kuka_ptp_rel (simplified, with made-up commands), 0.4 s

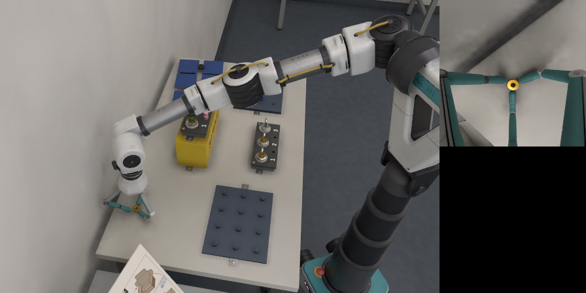R joints 70 20 -84 20 -96 68 4, 733 -279 -21, 7 0 -100, -100 7 -7, 29, tips 0 -21 168, 18 10 167, -18 10 167. Torso joints 479. Base. Camera 743 461 1063, -25 -63 -74, -94 35 2

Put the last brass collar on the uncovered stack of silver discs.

PTP_REL {A1 0.00, A2 -0.42, A3 0.12, A4 -0.96, A5 0.10, A6 -0.04, A7 -0.58}
GRIP(18.3)
SET_thumb({thumb_x 0.0, thumb_y 8.9, thumb_z 0.0})
SET_index({index_x -3.0, index_y -1.7, index_z 0.2})
SET_middle({middle_x 2.8, middle_y -1.6, middle_z 0.4})
